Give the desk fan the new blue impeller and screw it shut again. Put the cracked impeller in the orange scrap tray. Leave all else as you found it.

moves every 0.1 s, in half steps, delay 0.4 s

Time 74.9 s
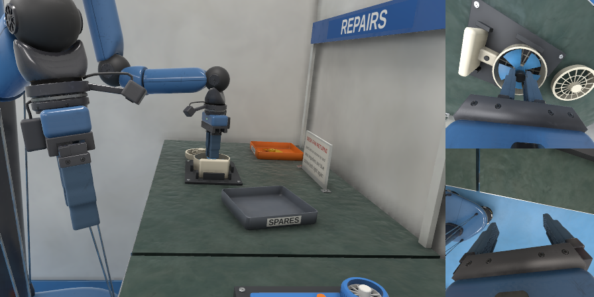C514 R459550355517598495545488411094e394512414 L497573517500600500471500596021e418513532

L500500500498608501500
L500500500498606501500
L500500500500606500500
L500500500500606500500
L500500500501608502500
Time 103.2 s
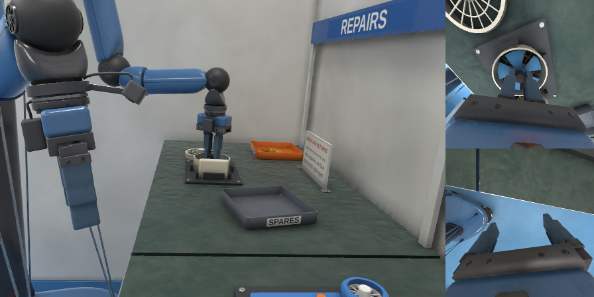C514 R459550355517598495545488412094e395512414 L497573517500600500585500448021e418513532

hold
L500500500500500500500
L500500500500500500521
hold
hold
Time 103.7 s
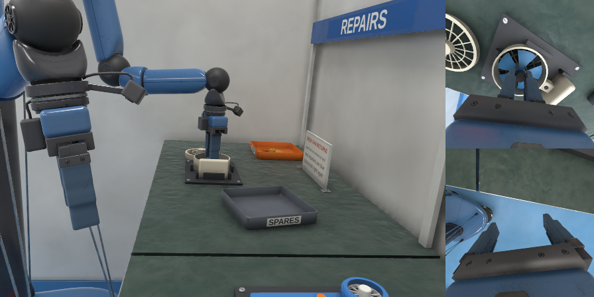C514 R459550355517598495545488412094e394512414 L497573517500600500541500409022e418513532

hold
hold
hold
L499470502500494500500
L498444507500482500500
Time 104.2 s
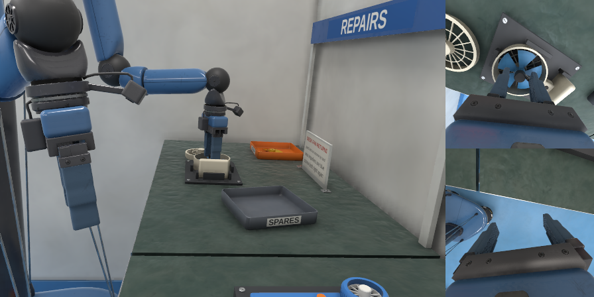C514 R459550355517598495545488412094e394512414 L497574517500600500541500409042e418513532

L496450520499450498500
L491468534500418500500
L489484539500404500500
L490494538502402499500
L489500539501402502500
L489500541500400500500
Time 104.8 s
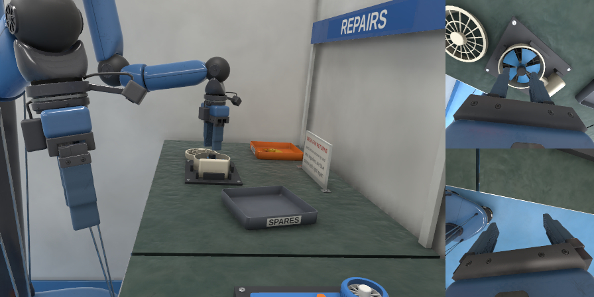C514 R459550355517598495545488411094e395512414 L496565519500600500557500418043e417513532

L489500541502400499500
L490500538502402499500
L490500538500402500500
L489500539500400500503
L489500539500400500500
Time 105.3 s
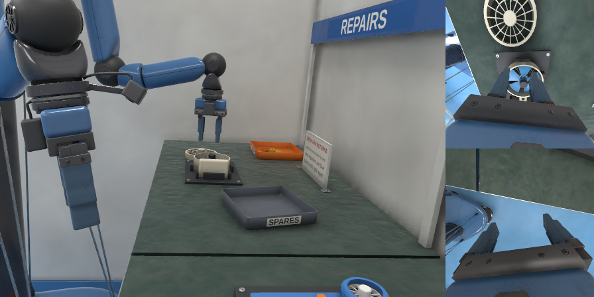C514 R459550355517598495545488412094e394512414 L493563530500600500600500497043e414514534

L489500539500402500500
L490500538500402500500
L489502539502400501500
L489508539502400501500
L490516538500406500500
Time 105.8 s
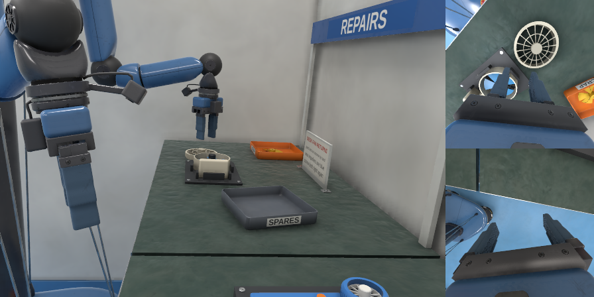C514 R459550355517598495545488412094e394512414 L490563541500600500560500580043e411514536

L492528529500428500500
L495534518500452500500
L497524509502476499500
L499508502502492499500
hold
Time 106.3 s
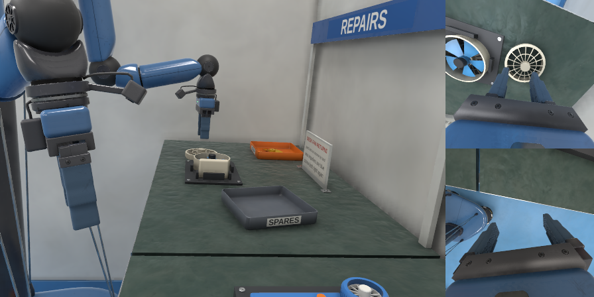C514 R459550355517598495545488411094e394512414 L487565552500600500472500596046e410514537

hold
hold
hold
L500516500500500500497
L500532500500500500493
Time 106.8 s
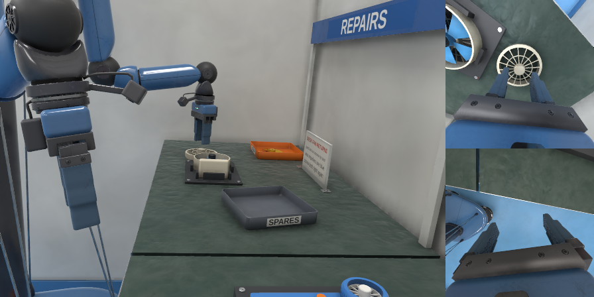C514 R459550355517598495545488412094e394512414 L487570554500600500450499587046e409515537

L500538500
L501534502
L500520500
hold
hold
L500498500500500500462
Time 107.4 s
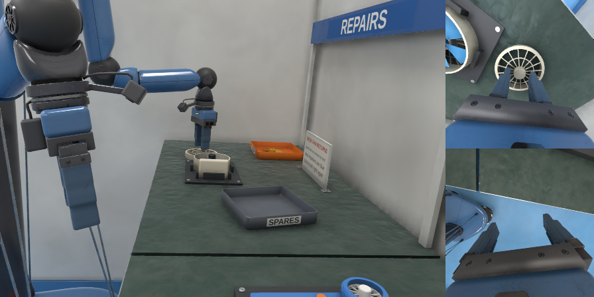C514 R459550355517598495545488412094e394512414 L487576554500600500450499587039e409515537

hold
hold
hold
hold
hold
hold
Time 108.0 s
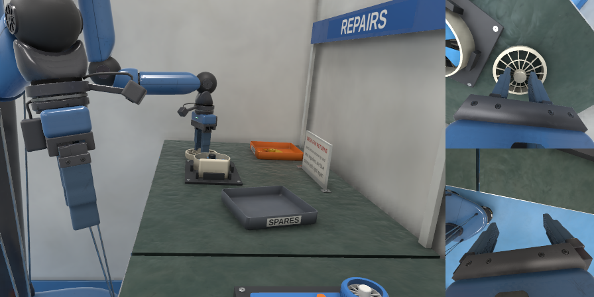C514 R459550355517598495545488412094e394512414 L487578554500600501450499587039e409514537

hold
L500472500
L499442498500498500500
L503422489500482500500
L506416477500460500500
L511434461500434500500
